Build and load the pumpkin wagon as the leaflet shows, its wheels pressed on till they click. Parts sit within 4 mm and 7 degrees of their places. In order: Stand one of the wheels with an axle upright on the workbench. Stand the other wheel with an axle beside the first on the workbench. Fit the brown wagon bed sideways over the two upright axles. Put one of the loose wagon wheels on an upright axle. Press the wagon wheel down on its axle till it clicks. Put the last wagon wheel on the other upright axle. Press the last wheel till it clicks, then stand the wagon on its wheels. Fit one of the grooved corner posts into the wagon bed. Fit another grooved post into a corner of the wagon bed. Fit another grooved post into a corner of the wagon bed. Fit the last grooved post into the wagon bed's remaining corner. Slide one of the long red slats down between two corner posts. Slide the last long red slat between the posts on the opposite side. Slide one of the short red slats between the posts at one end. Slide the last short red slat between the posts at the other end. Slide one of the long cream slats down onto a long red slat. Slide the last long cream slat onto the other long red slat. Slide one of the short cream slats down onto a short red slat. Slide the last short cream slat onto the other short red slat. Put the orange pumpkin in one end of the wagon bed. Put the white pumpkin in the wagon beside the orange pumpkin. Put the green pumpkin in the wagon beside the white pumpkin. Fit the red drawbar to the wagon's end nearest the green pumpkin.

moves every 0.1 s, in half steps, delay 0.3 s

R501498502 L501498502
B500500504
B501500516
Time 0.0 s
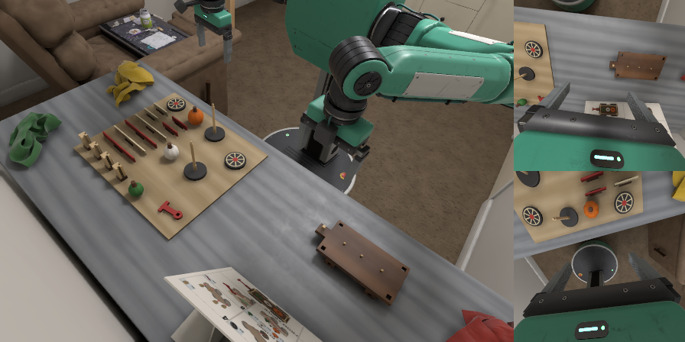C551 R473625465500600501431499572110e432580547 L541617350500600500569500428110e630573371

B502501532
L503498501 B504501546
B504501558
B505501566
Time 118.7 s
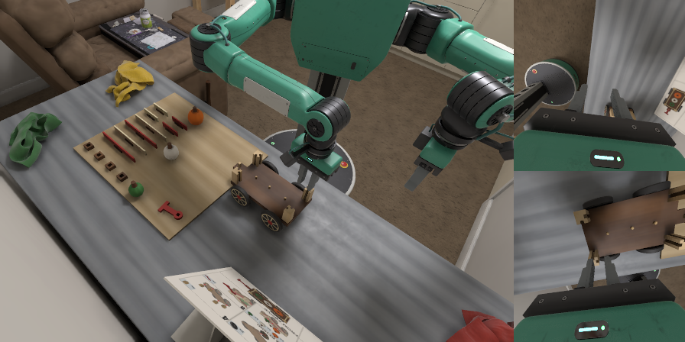C551 R534653366498600500432499573020e471601435 L595627349499600500433499425046e675595388

R405500552502536499500
R405500552502534499500
R402500551502534499500
R401500553501534502500
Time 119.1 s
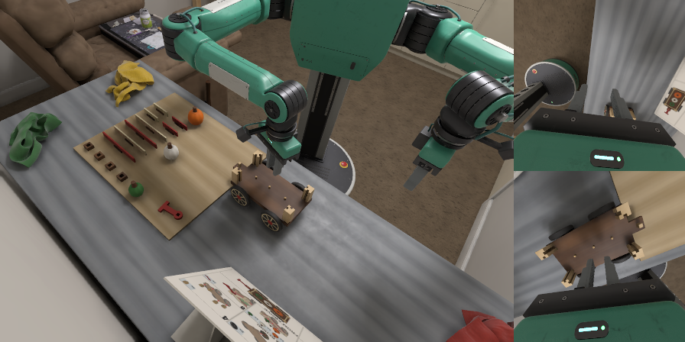C551 R513653377499600499452500588020e453601448 L595627349499600500433500425046e676595388

R401500553501534502500
R403500553500534500500e447500573
R405500552502534499500e449498579
R404500550502534499500e455500577
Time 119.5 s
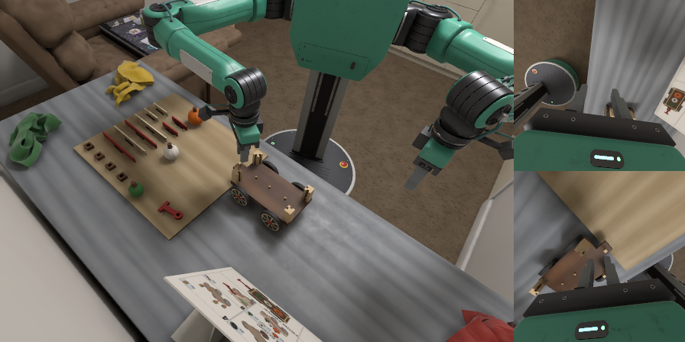C551 R492653387499600500476500597020e438602463 L594627350499600500433500425046e676595388

R404500550500534500500e461500575
R404500550500534500500
R404500550500534500500
R402500551500534500500
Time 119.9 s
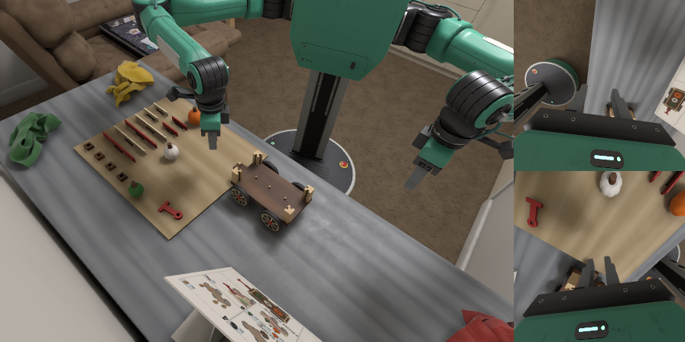C551 R474653397500600500498500600020e430602476 L594627350499600500433500425046e676595388

R403500553500534500500
R405500552500534500500
R404500550500534500500
R404500550501534502500
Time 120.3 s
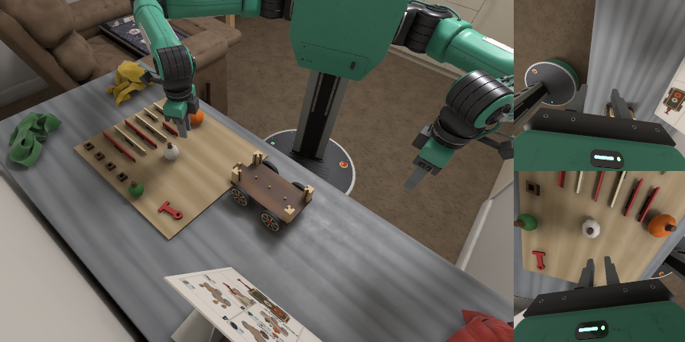C551 R451654409500600500526500597020e422602498 L594627350499600500433500425046e675595388

R404500550501534502500
R406506549500534500500e493498555
R412518548500532500500e495498548
R431544537500526500500
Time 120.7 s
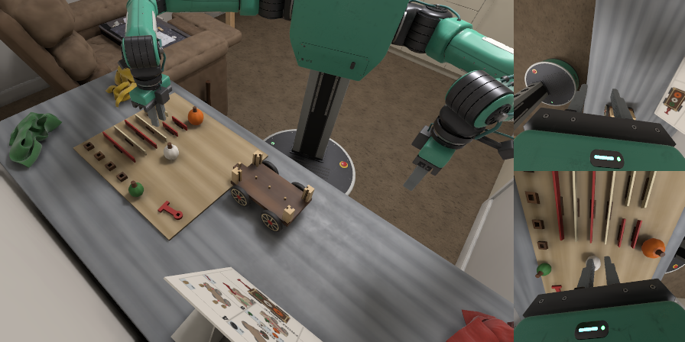C551 R431654420500600500549500587020e419603512 L594627350499600500433500425046e675595388

R454566525500518500500
R477566512
R494550506
R503526501
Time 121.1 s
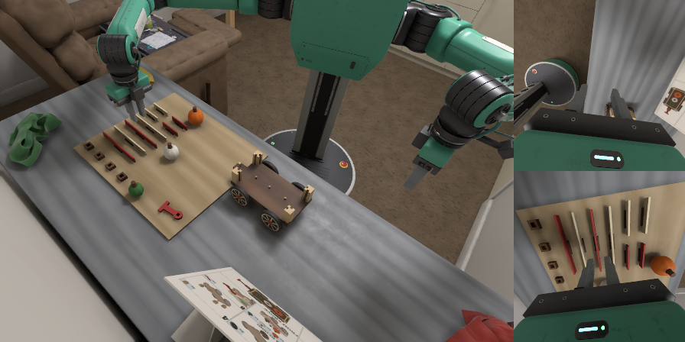C551 R415663428501600500565500576020e419604521 L594627350499600500433500425046e675595388

hold
hold
hold
hold
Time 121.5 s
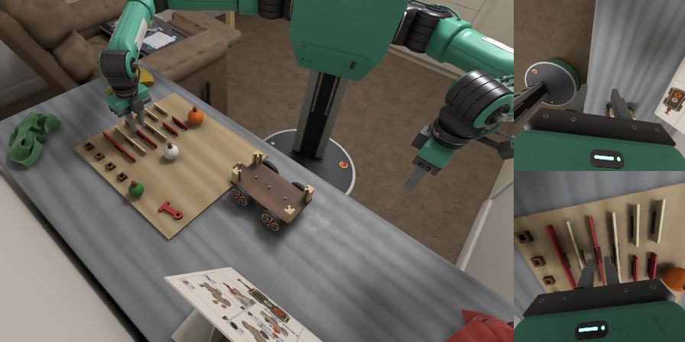C551 R414670428500600500565500576020e419606521 L594627350499600500433500425046e675595388

hold
R504496500
hold
hold
R503498501
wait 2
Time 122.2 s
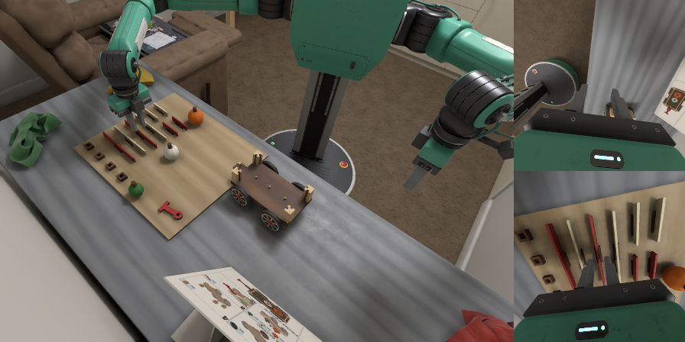C551 R415670428500600500565500576020e419606521 L594627350499600500433500425046e675595388

R501510502
R500524500
R500530500
R500528500
R501518502
hold
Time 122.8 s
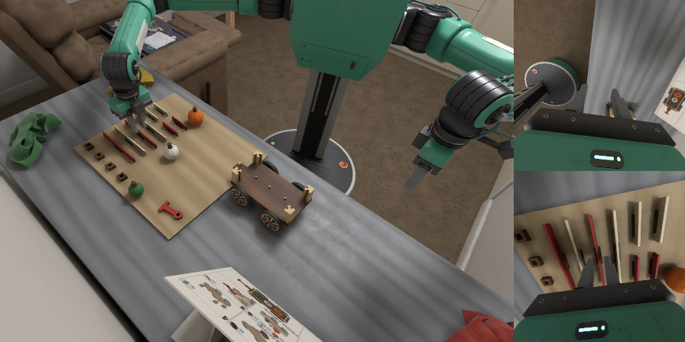C551 R415674427500600500565500576020e419607520 L594627350499600500433500425046e675595388

hold
R501498502500500500480
hold
hold
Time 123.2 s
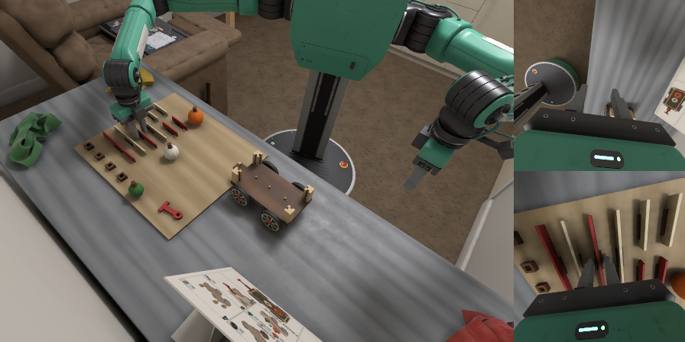C551 R415677427500600500565500576020e419608520 L594627350499600500433500425046e675595388

hold
hold
hold
R501474502
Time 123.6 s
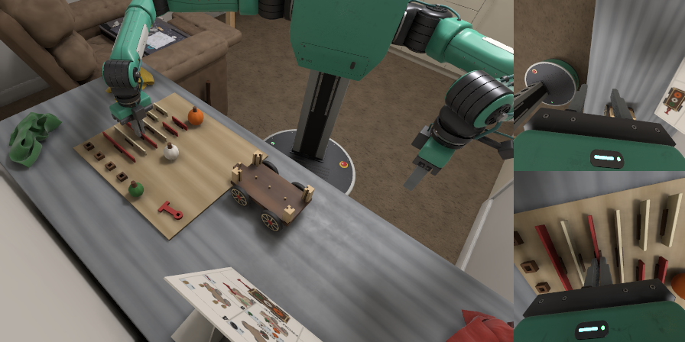C551 R415677427500600500565500576004e419608520 L594627350499600500433500425046e675595388

R501448502
R503416501
R506398498
R523398488e500474481
R545414473e500474464 Le497496499
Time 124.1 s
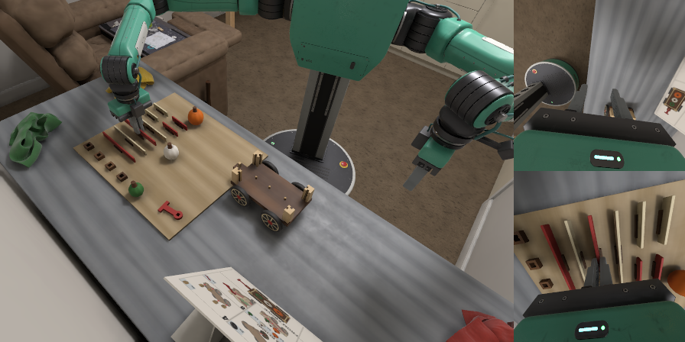C551 R414672427500600500565500576004e419607520 L594627350499600500433500425046e675595388

R569448455
R585478443
R593494437
R596498438
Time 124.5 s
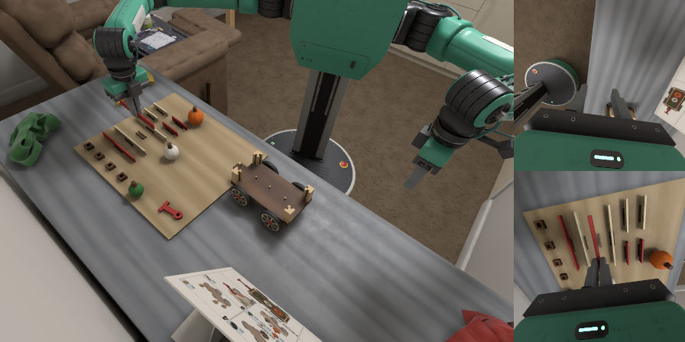C551 R421651423500600500565500576004e419601515 L594627350500600500433500425046e676594388

R596498438
R594498439
R593498437e527494413
R593498437
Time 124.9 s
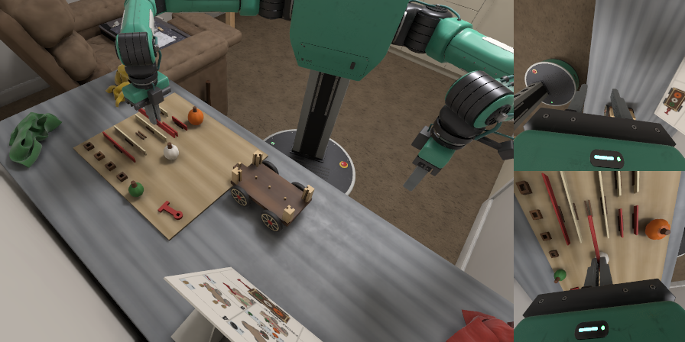C551 R440650410500600500565500576004e422601499 L594627349499600500433500425046e676594388

R594496439
R594498439500502500500
R593498437
R593498437
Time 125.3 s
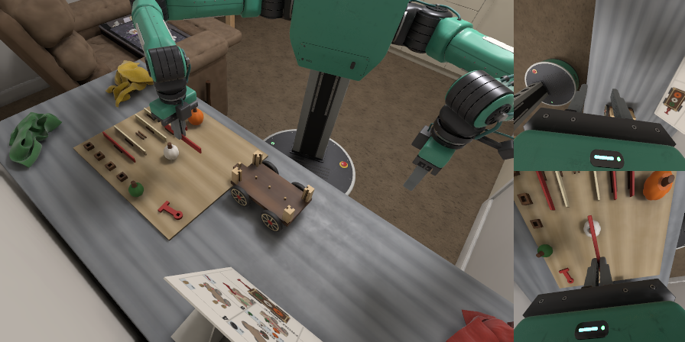C551 R459650396500600500565500576004e428601481 L594627350499600500433500425046e676594388

R592498440
R592498440
R594498439e565494424
R593498437
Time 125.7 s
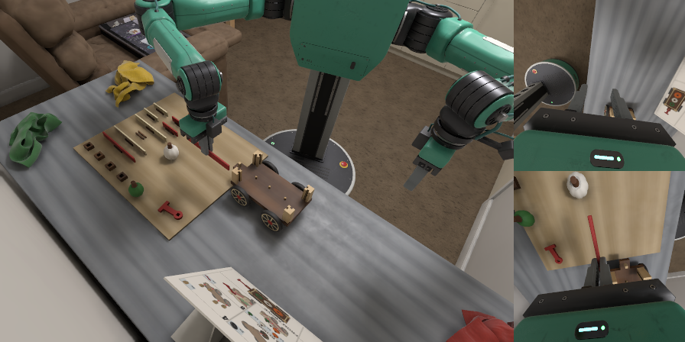C551 R479650382500600501566500575004e438601463 L594627349499600500433500425046e676594388

R590498440
R584500446
R564504459
R540508474
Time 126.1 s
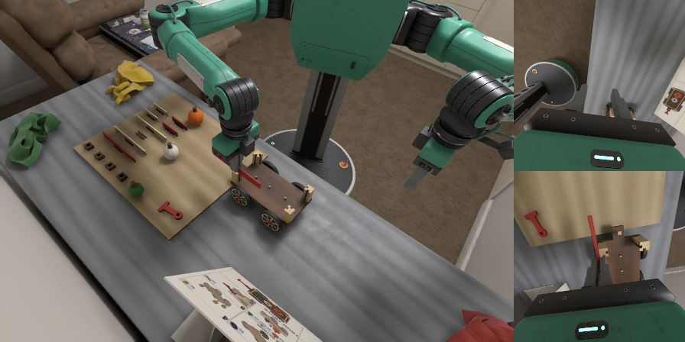C551 R498650369500600501566500575004e453599447 L594627349499600500433500425046e676594388

R520506490
R506502498
hold
hold
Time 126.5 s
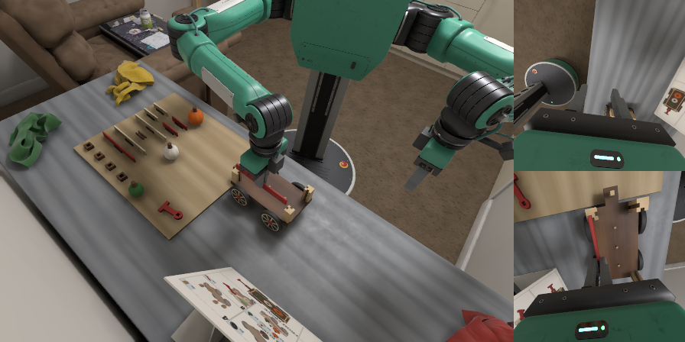C551 R511651360500600500566500575004e462600440 L595627349499600500433500425046e676594388

hold
hold
R496498505
hold
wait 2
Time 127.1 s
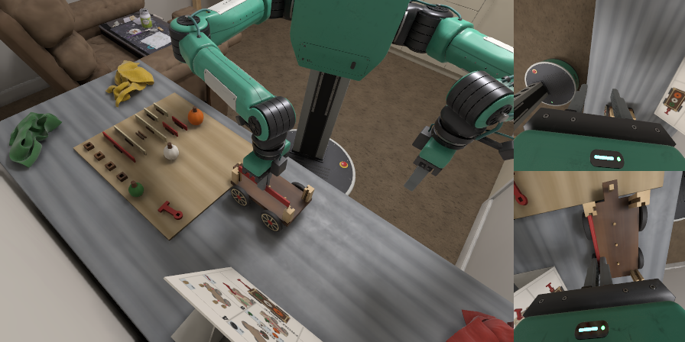C551 R511652360500600500566500575004e462600440 L595627349499600500433500425046e676594388

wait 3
R500508504
R500516504
R499516503
R499508503
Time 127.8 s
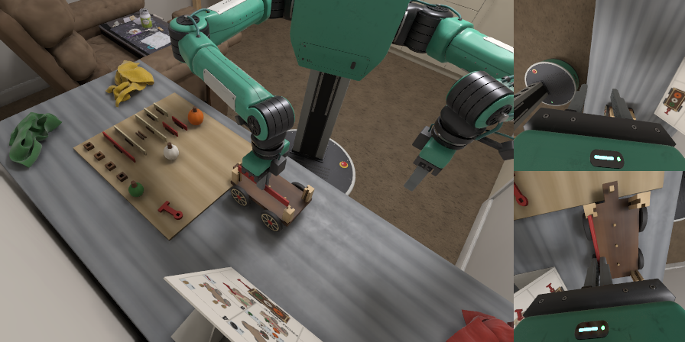C551 R511652361500600500566500575004e462600440 L595627349499600500433500425046e676594388

hold
R498500504
hold
hold
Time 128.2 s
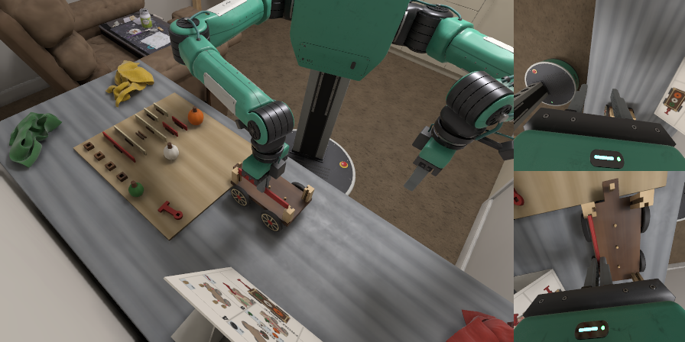C551 R511655361500600500566500575004e462602440 L595627349499600500433500425046e676594388

R499520503
R499540503
R499546503
R498538501
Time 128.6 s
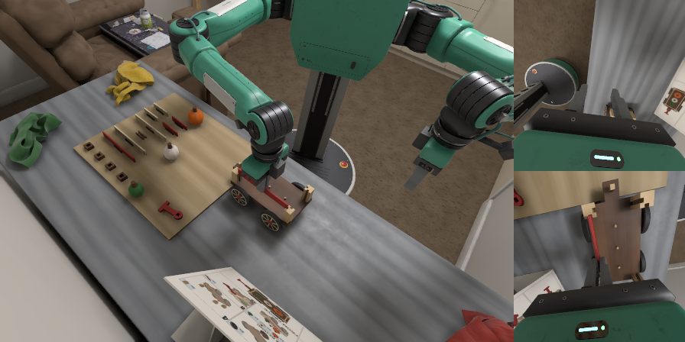C551 R511656361500600500566500575004e462603440 L595627350499600500433500425046e676594388

R499522503
R499506503
hold
hold
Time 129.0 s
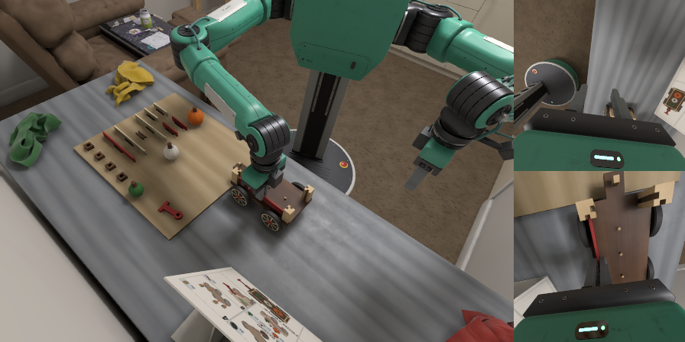C551 R510665361500600500566500575004e462607440 L594627349499600500433500425046e676594388

R499500503500500500510
hold
hold
hold
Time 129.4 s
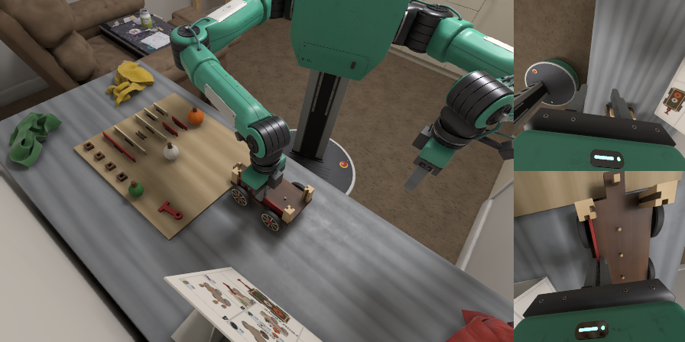C551 R510665361500600500566500575014e462607440 L595627349499600500433500425046e676594388

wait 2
R499468503
R495440503500500500506
R472434516
R446452530
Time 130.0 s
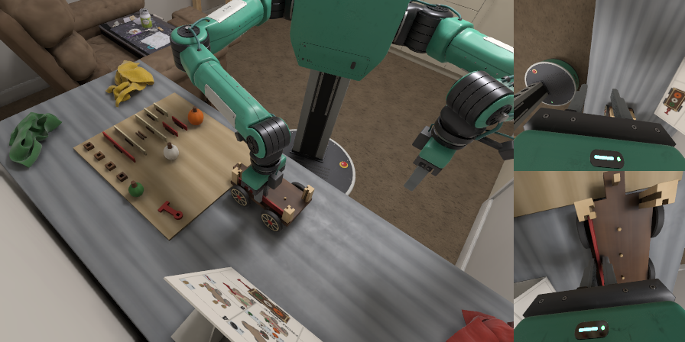C551 R510665361500600500566500575014e462607440 L595627349499600500433500425046e676594388

R418472539
R403492546
R398502549500500500500
R399502551
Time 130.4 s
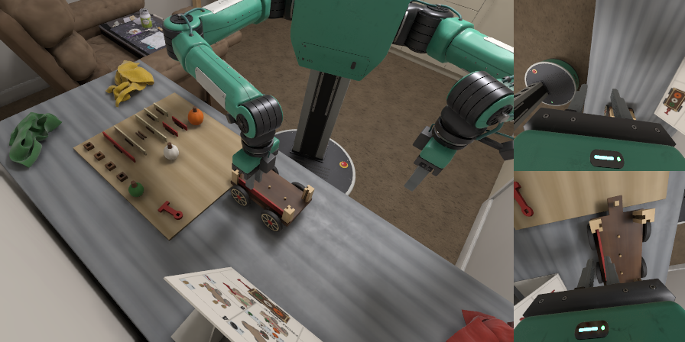C551 R500653366499600500566500575020e454601446 L595627350499600500433499425046e676594388

R398502549
R398502549500500500500
R398504549
R398502549
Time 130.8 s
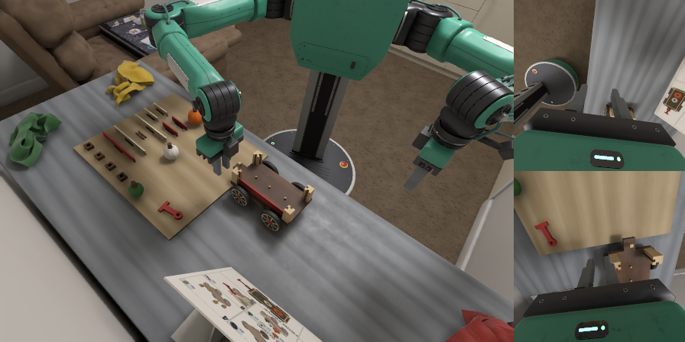C551 R479653376500600500566500575020e440602461 L594627350499600500433500425046e676594388

R400502548e462498563
R400502548e467498559
R400502548e472502559
R399502551e474504555
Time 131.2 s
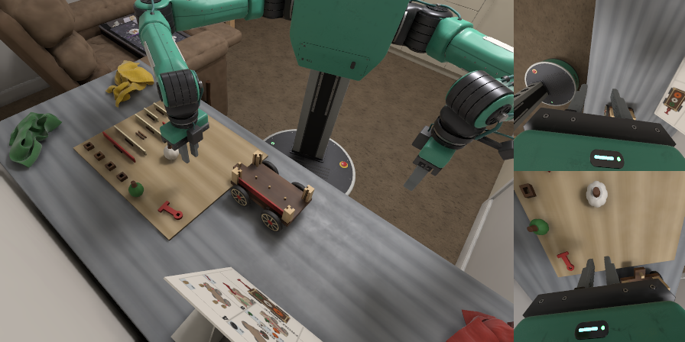C551 R460654385500600500566500575020e433603472 L594627350499600500433500425046e676594388

R401502550e477502553
R400502548e480500551
R400500548
R400502548
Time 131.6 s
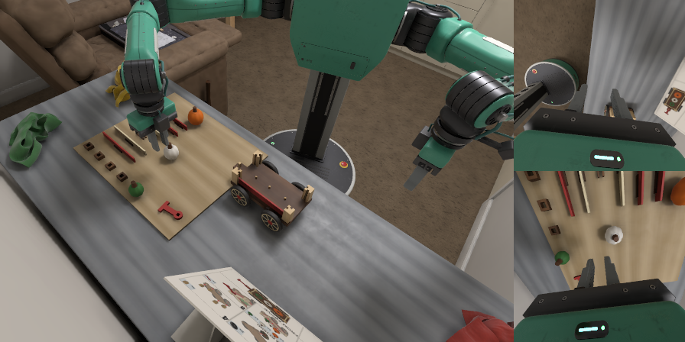C551 R436655396500600500566500575020e425602489 L594627350499600500433500425046e676594388

R400506548
R405514548
R421534539
R440556529
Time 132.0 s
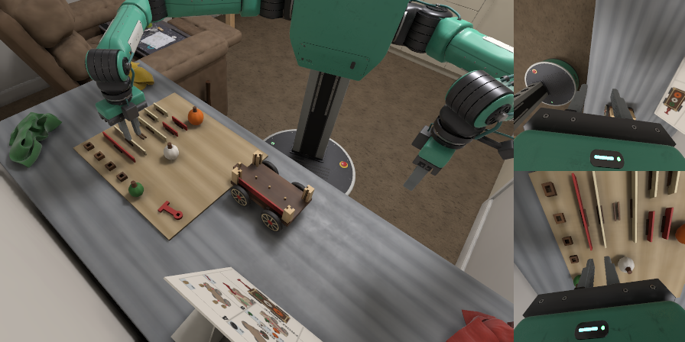C551 R415656406500600500566500575020e421603499 L594627350499600500433500425046e676594388

R468560516
R490548507
R501524502
R503506501
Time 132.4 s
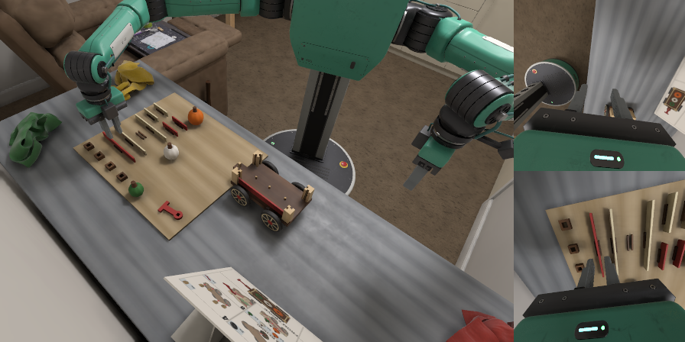C551 R402665412500600500566499575020e421605503 L594627350499600500433500425046e676594388

hold
hold
hold
hold
hold
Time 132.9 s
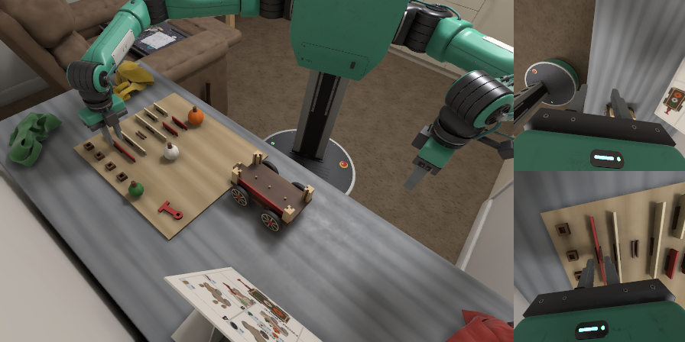C551 R401670413500600500566500575020e421607504 L594627350499600500433500425046e676594388

R504496500
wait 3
R503512501
R504528500
R504534500
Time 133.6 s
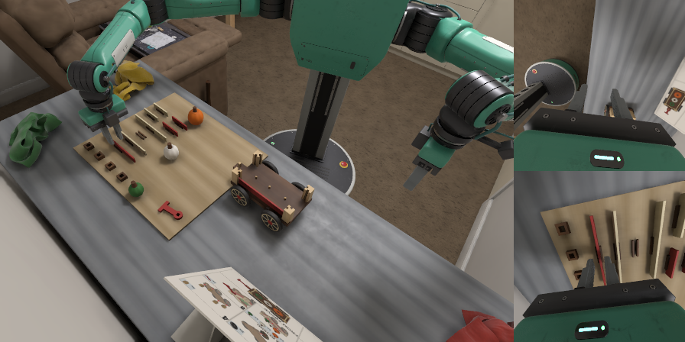C551 R401670412500600500566500575020e421607503 L594627350499600500433500425046e676594388

R503528501
R503516501
R503504501498498501500
hold
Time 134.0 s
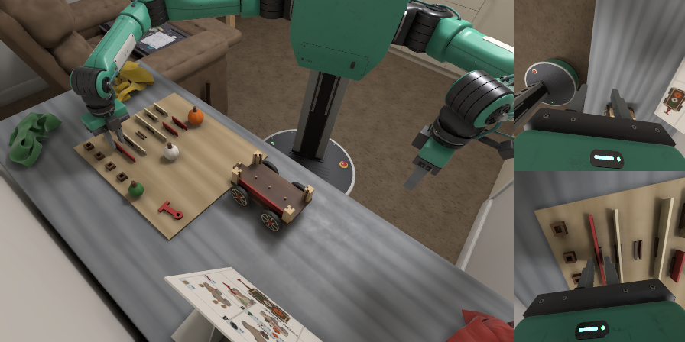C551 R402676412500600500566500575020e421610503 L594627350499600500433500425046e676594388

R502496503500500500480
hold
hold
hold
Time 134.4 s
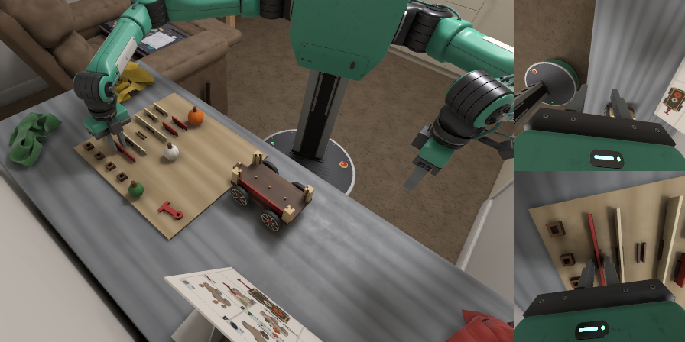C551 R402677412500600500565500576020e421610503 L594627350499600500433500425046e676594388

hold
hold
R501474502
R501448502
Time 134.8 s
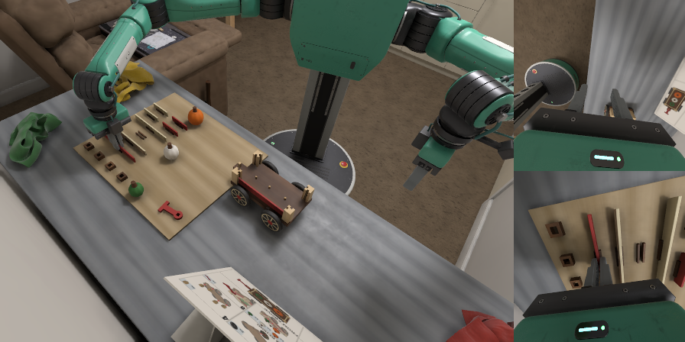C551 R402677412500600500566500576004e421610503 L594627350499600500433500425046e676594388

R501416502e499472498
R507400500e500464496
R527398494e501468490
R552414488e504474488
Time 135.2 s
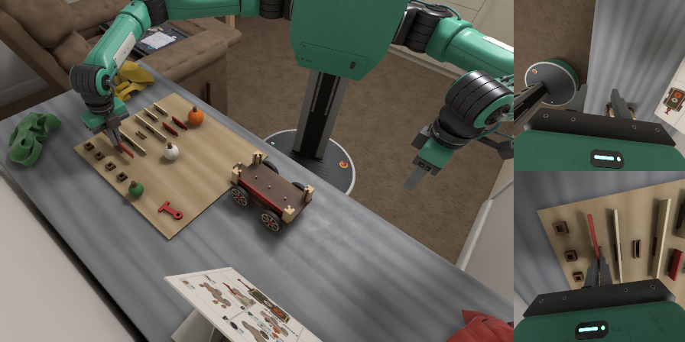C551 R402668412500600500566500576004e421607504 L594627350499600500433500425046e676594388

R578448480
R598478475
R610494471
R610498471
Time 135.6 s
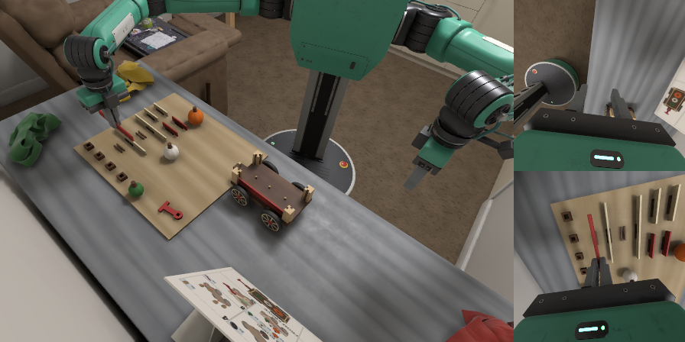C551 R409651410500600500566501575004e421602503 L594627350499600500433500425046e676594388

R610498471
R609498470
R609498470e517496446
R609498473e521492444
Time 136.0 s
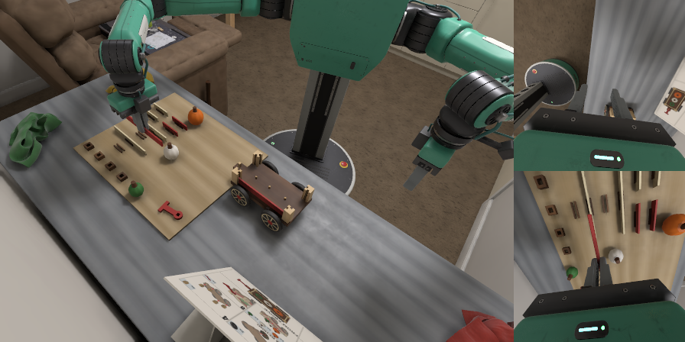C551 R434650403499600500566500575004e422601495 L594627350499600500433500425046e676594388

R609498473
R609498473
R609496470
R609500473
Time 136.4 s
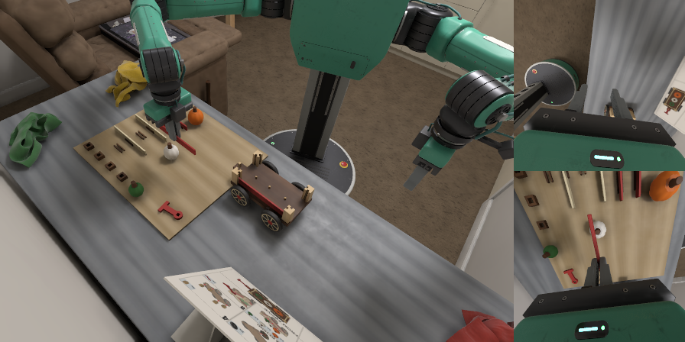C551 R457650396499600500566501575004e426600484 L594627350499600500433500425046e676594388

R609498473
R607498471
R607498471
R607498471e554496429
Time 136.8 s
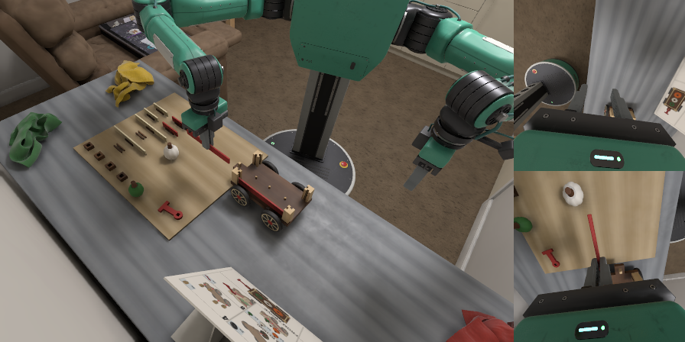C551 R480650390499600500566501575004e433600470 L594627350499600500433500425046e676594388

R607498474e558492431
R607498474
R606498472
R600498474
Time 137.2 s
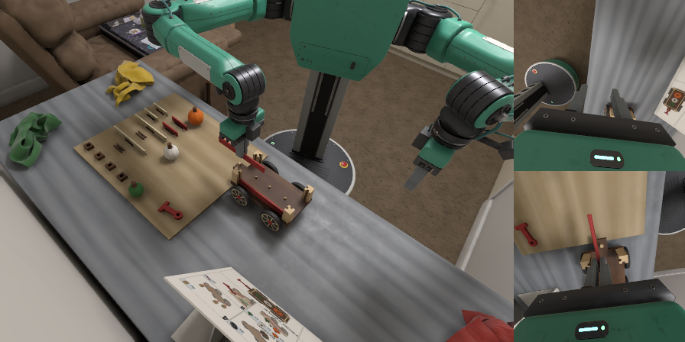C551 R502650383499600500566501575004e445599456 L594627349499600500433500425046e676594388

R576506482
R548510490
R521506496
hold
